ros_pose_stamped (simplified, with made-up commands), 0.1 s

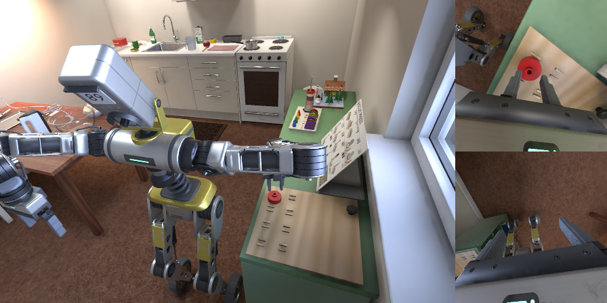R 373 -155 306, 0 0 -100, 0 -100 0, 110. L -155 393 78, 0 0 -100, -35 94 0, 38. Base. Camera 595 524 831, -74 -32 -59, -33 94 -10
right_pose: {position: {x: 0.3727, y: -0.1548, z: 0.3058}, orientation: {x: -1.000, y: 0.000, z: 0.000, w: 0.000}}
right_gripper: {position: 0.1100}
left_pose: {position: {x: -0.1550, y: 0.3932, z: 0.0777}, orientation: {x: -0.176, y: 0.984, z: 0.000, w: 0.001}}
left_gripper: {position: 0.0382}
base: {forward: 0.0000, left: 0.0000, turn_left: 0.000}

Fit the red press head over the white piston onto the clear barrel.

left_pose: {position: {x: -0.1533, y: 0.3918, z: 0.0574}, orientation: {x: -0.176, y: 0.984, z: 0.000, w: 0.000}}
